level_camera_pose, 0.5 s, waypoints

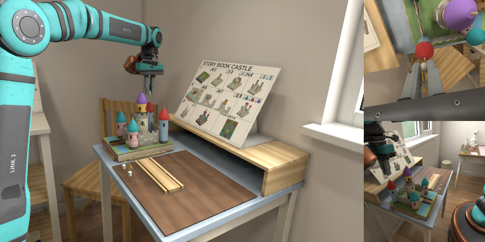R -133 187 1053, 0 100 0, -83 0 -56, 11. Camera 415, 1 29 96, 100 -4 0
R467547513500600500417500444011

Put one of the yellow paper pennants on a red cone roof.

R467550513500600500417500444008
